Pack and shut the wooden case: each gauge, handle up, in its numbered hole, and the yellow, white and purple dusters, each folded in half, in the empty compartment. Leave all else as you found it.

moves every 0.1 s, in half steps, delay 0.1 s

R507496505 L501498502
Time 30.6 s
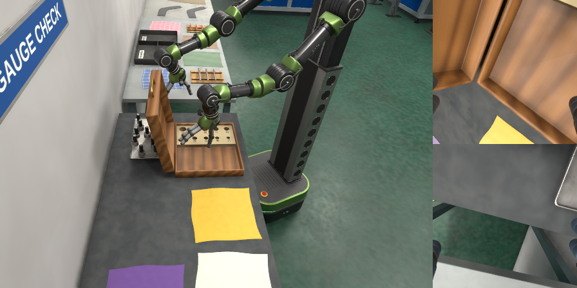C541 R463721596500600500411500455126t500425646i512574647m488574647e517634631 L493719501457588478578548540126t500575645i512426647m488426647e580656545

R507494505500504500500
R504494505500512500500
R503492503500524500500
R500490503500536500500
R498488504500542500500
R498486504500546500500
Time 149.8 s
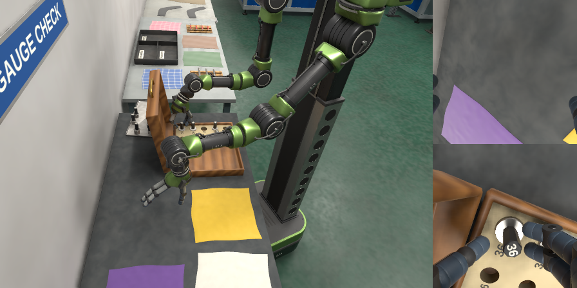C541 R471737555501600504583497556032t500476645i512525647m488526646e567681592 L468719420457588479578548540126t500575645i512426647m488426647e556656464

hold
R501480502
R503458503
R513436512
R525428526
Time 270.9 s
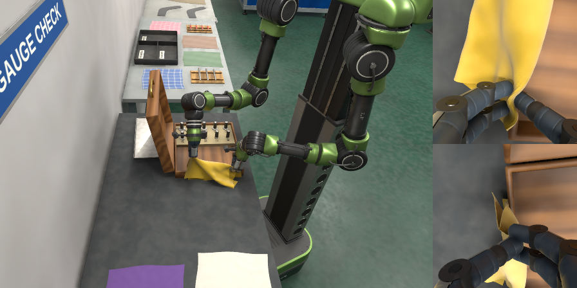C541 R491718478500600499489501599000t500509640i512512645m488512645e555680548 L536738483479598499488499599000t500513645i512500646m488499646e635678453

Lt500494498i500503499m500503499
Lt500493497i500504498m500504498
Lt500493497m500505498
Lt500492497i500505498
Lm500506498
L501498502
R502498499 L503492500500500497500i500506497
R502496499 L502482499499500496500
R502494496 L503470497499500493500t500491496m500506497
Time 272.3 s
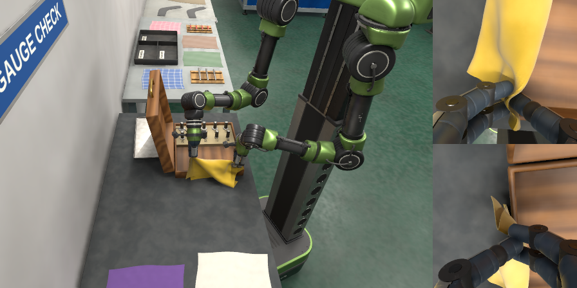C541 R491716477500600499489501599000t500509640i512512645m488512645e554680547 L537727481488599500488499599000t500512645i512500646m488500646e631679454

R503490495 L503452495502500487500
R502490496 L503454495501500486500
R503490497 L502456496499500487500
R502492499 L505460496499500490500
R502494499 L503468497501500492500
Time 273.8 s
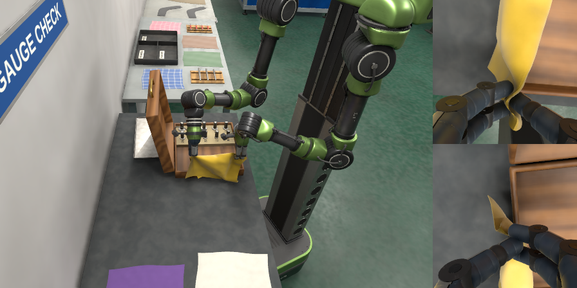C541 R491715477500600499489501599000t500509640i512512645m488512645e554680547 L538716481500600501488499599000t500512645i512500646m488500646e623680455

R496520532 L504524526
R496520532 L504524529
R496522532 L499524530
R496522532 L498522531
R496522532 L497522530
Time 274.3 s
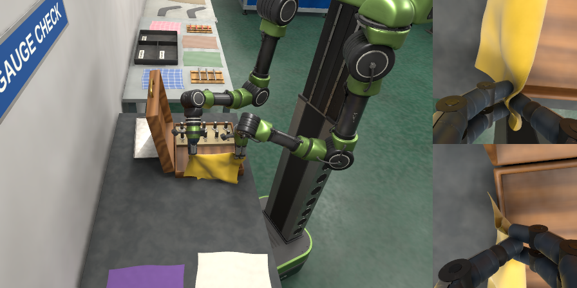C541 R490719484500600499489501599000t500509640i512512645m488512645e557680550 L538722487500600501488499599000t500512645i512500646m488500646e623680454

R494520532 L498520531
R494520532 L495520531
R494520532 L495520531
R494520532 L494520532
R494518532 L495520531
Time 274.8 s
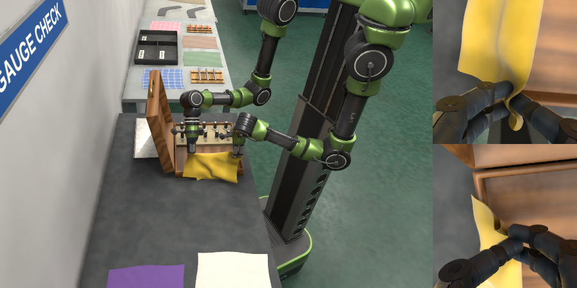C541 R488724490500600499489501599000t500509640i512512645m488511645e559681552 L536726494500600501488499599000t500512645i512500646m488500646e621681454

R494518532 L494518532
R492518531 L492518531
R494518529 L493516528
R494516527 L496514525
R496512520 L497512521
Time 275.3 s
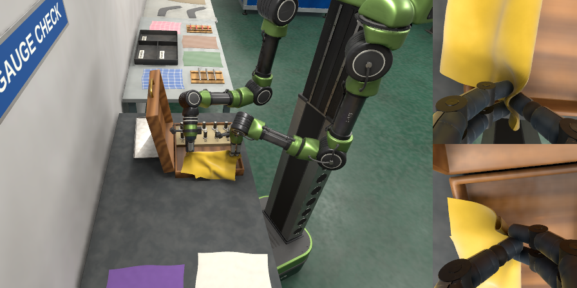C541 R486728497500600499489501599000t500509640i512512645m488511645e561681553 L534730500500600501488499599000t500512645i512500646m488500646e618681455

R498508515 L498508515
L499504508
hold
hold
hold
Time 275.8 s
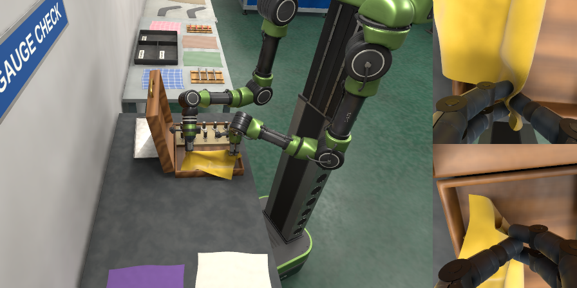C541 R485729499500600499489501599000t500509640i512512645m488511645e561681553 L534731502500600501488499599000t500512645i512500646m488500646e617681455

hold
hold
R502498499
hold
hold
hold
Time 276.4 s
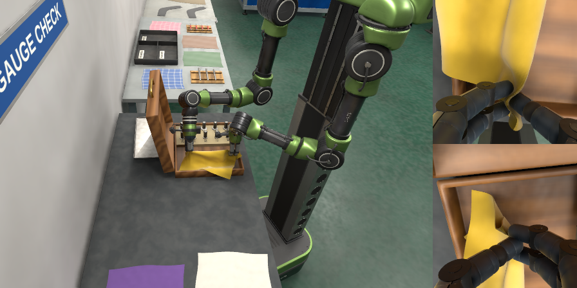C541 R485729499500600499489501599000t500509640i512512645m488511645e561681553 L534731502500600501488499599000t500512645i512500646m488500646e617681455

R505490496 L505492496
R506482492 L505482490
R508468485 L508468485
R510460481 L508458482
R511454477 L510454478
R512454474 L510452475
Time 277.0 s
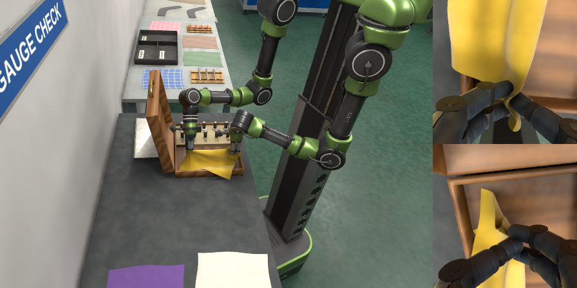C541 R487724496500600499489501599000t500509640i512512645m488511645e560681553 L535726499500600501488499599000t500512645i512500646m488500646e619681455

R510456472 L510456472
R510460470 L510458470
R511464464 L511464464
R513468460 L511466461
R513472457 L510470457
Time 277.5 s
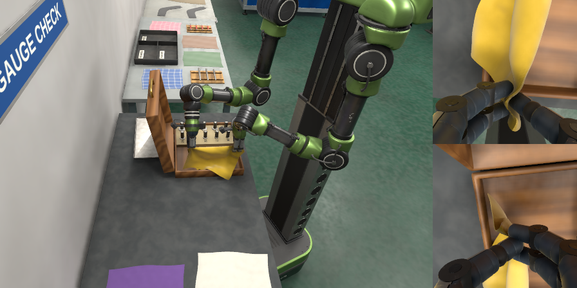C541 R488715489500600500489500599000t500509640i512512645m488511645e558681550 L537717493500600501488499599000t500512645i512500646m488500646e621681454

R513474454 L510472457
R511476458 L511476458
R510480462 L510478462
R509484471 L509482471
R507488478 L506488479
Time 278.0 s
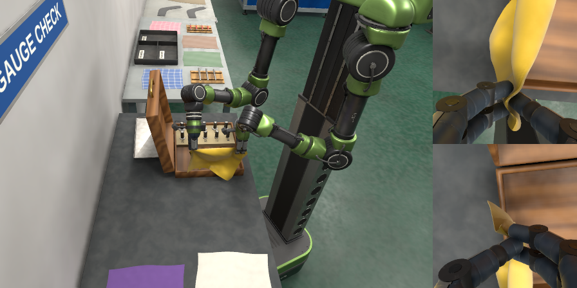C541 R491710480500600500489500599000t500509640i512512645m488511645e554680547 L538712484500600501488499599000t500512645i512500646m488500646e623680455

R505492488 L505492488
hold
hold
hold
L501500502
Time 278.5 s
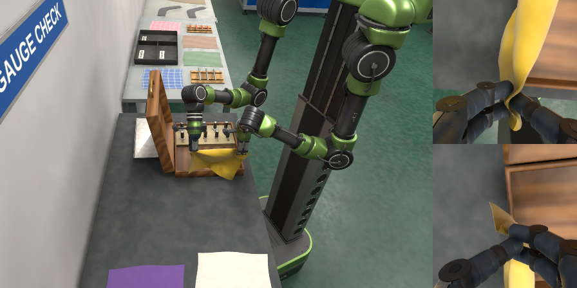C541 R491709478500600500489500599000t500509640i512512645m488511645e554680547 L539710481500600501488499599000t500512645i512500646m488500646e623680455

B501504500
B505514500
B511529500
B516542501
B519550501
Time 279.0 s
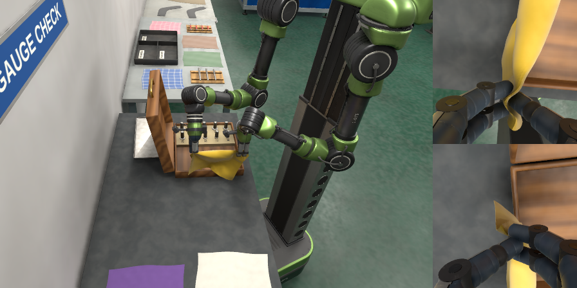C541 R492709471500600499489501599000t500509640i512512645m488511645e555680535 L540710475500600500488500599000t500512645i512500646m488500646e625680444

B520552501
B519548501
B515539501
B509526500
B504511500
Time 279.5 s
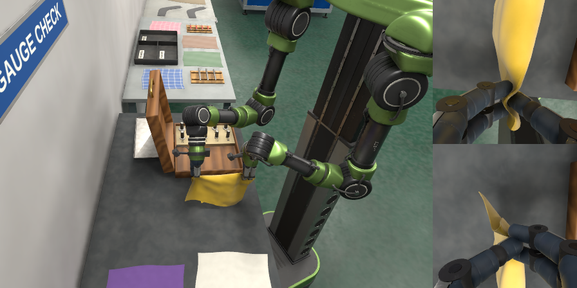C541 R495709441500600500488500599000t500509640i512512645m488511645e558680511 L543711444500600502488498599000t500512645i512500646m488500646e627680419

hold
hold
hold
hold
hold
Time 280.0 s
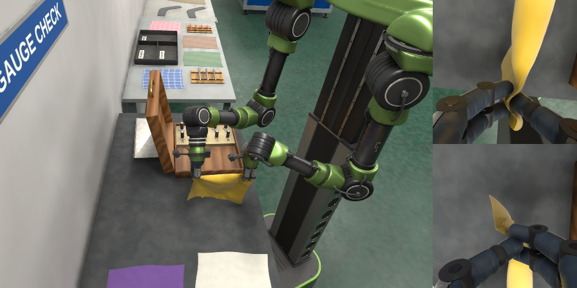C541 R495709442500600499488501599000t500509640i512512645m488511645e558680510 L543710446500600501488499599000t500512645i512500646m488500646e627680419

hold
hold
hold
hold
hold
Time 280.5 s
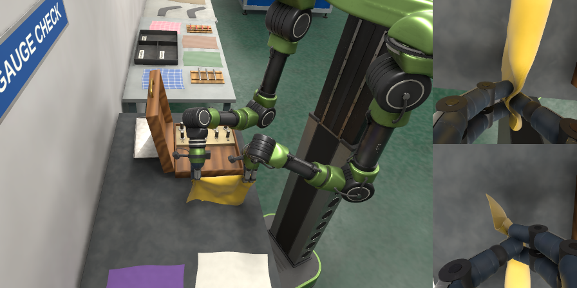C541 R496709441500600500488501599000t500509640i512512645m488511645e558680510 L543710445500600501488499599000t500512645i512500646m488500646e627680419

hold
hold
hold
hold
hold
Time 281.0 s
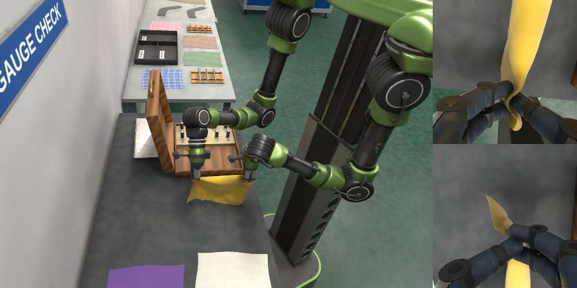C541 R495709441500600500488501599000t500509640i512512645m488511645e558680510 L543710445500600501488499599000t500512645i512500646m488500646e627680419

hold
hold
hold
hold
hold
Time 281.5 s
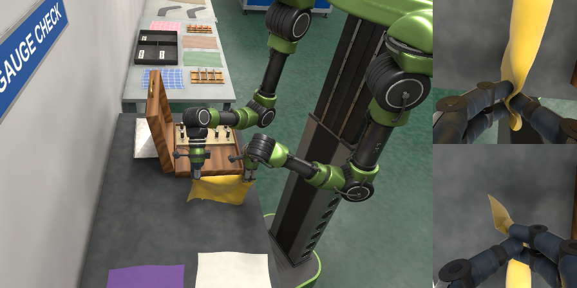C541 R495709441500600499488501599000t500509640i512512645m488511645e558680510 L543710445500600501488499599000t500512645i512500646m488500646e627680419

hold
hold
R503508497 L502506496
R503518495 L504516489
R504532489 L504530480
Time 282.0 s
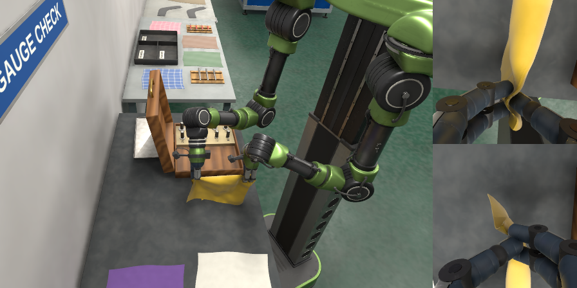C541 R495710441500600499488501599000t500509640i512512645m488511645e558680510 L543711445500600501488499599000t500512645i512500646m488500646e628680419

R505540485 L506538473
R505548482 L506544471
R504550480 L506546468
R506550479 L505546469
R504548478 L505546469
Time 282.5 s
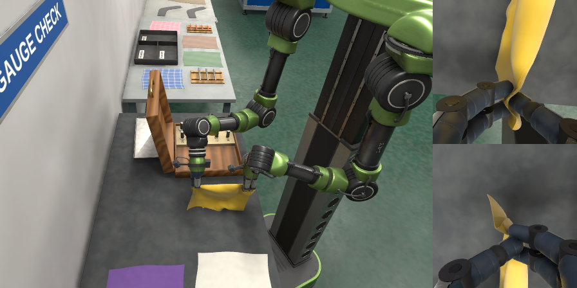C541 R496720437500600500488500599000t500509640i512512645m488511645e558680510 L544720439500600501488499599000t500512645i512500646m488500646e631680420

R506542473 L505542466
R507536465 L507538462
R508530458 L507532457
R507526454 L507528454
R509524452 L507526451
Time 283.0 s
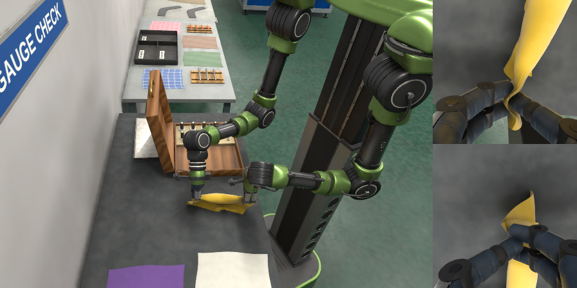C541 R497728430500600500488500599000t500509640i512512645m488511645e556680507 L545728430500600501488499599000t500512645i512500646m488500646e633680421

R507524454 L507524451
R509526455 L507526451
R507530457 L507528454
R507534459 L507532457
R507536462 L507536459
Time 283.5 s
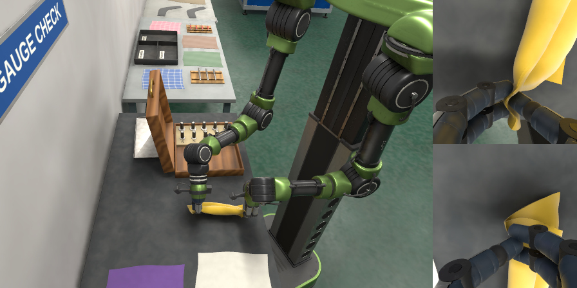C541 R498734421500600500488500599000t500509640i512512645m488511645e554679503 L546734421500600501488499599000t500512645i512500646m488500646e632680423

R507540465 L507538462
R508540466 L505540463
R505538469 L505538466
R506532473 L503534470
R504524478 L504526478
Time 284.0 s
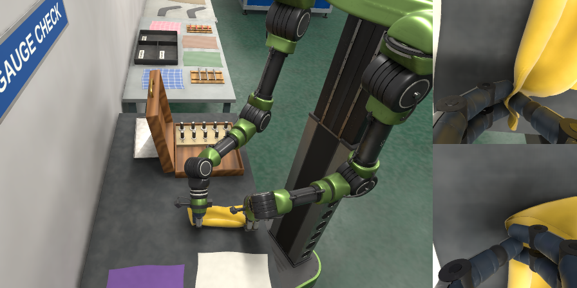C541 R499743412500600500488500599000t500509640i512512645m488511645e551677497 L547743411500600501488499599000t500512645i512500646m488500646e629680424

R505518485 L504518483
R503510492 L503510492
hold
hold
hold
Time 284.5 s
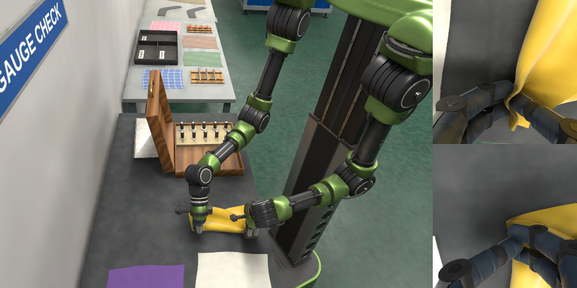C541 R500746410500600500488501599000t500509640i512512645m488511645e550676495 L547746409500600501488499599000t500512645i512500646m488500646e629680424

hold
hold
hold
R500500503
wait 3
Lt500492497m500505498
Rt500497499i500497498m500496498 Lt500499499i500496500m500496500
Rt500479504i500510501m500511501 Lt500512500i500482501m500482501
Rt500462506i500518502m500520502 Lt500521501i500476501m500476501
Ri500518502m500521502 Lt500521501i500472501m500472501
